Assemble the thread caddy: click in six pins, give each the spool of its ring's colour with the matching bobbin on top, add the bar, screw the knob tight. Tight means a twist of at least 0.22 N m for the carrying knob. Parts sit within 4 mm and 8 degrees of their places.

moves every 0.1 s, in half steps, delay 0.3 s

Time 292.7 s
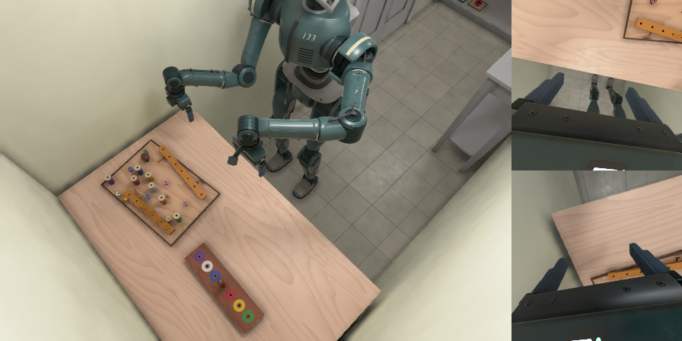C563 R421819484499600500567500426110e486791510 L494777400499600500433499574110e568726405

hold
L510494504
L525484514
L547470524
L564460532
L574454537
L576452539
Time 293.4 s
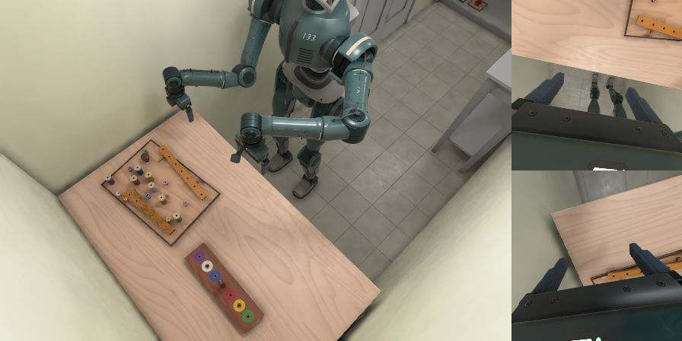C563 R421819484500600500567500426110e486791510 L499773402499600500433499574110e574725404

L576452539
L578452538
L578452538e562486508
L578452541e562486511
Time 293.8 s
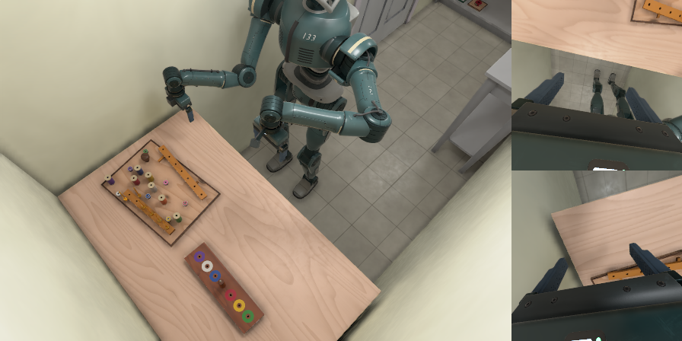C563 R421819484500600500567500426110e486791510 L514763411499600500433499574110e588722403

L578452541
L576452539
L575452538
L575452538
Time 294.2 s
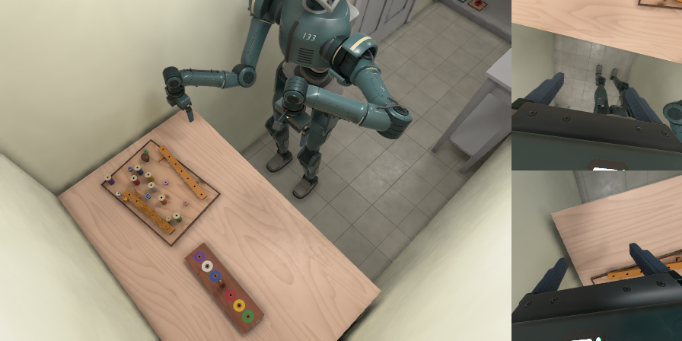C563 R421819484500600500567500426110e486791510 L531753419499600500433499574110e602720405

L567456535
L552468527
L531480517
L513492507
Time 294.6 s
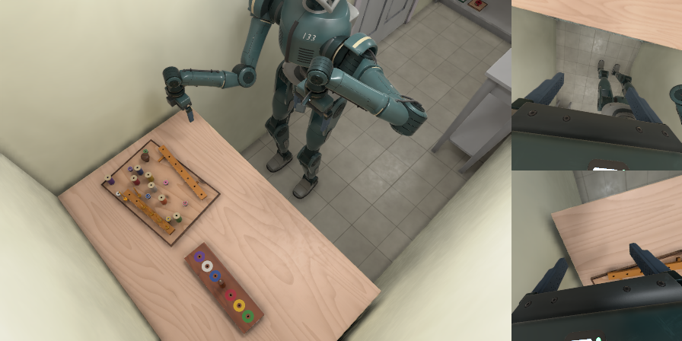C563 R421819484499600500567500426110e486791510 L546743427498600500433499574110e612721408

hold
hold
hold
B501501503
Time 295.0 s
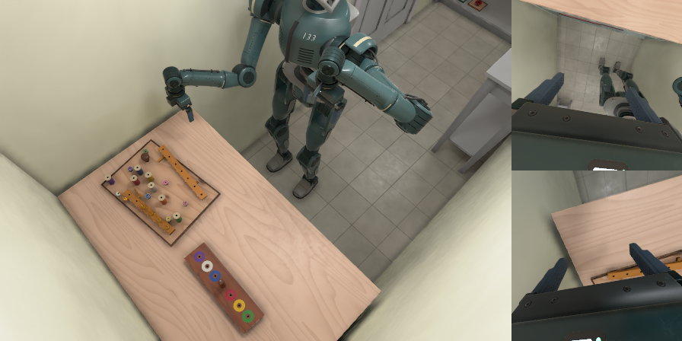C563 R421819484499600500567500426110e486791510 L550741429499600500433499574110e614721409

B505503511
B510507521
B516511533
L500500494500500500500 B520515543
L500500497 B524518553
